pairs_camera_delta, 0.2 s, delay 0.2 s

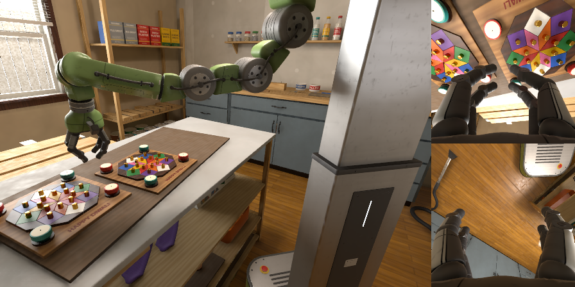R 768 -130 1142, -2 93 37, -98 6 -19, 126, tips 18 -74 147, 18 74 147, -18 74 147, -18 -74 147. L -387 31 692, -16 85 51, -73 25 -64, 22, tips 18 19 146, 18 -19 146, -18 -18 146, -18 18 146. Base. Camera 442, 2 -93 -37

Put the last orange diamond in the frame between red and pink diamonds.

done
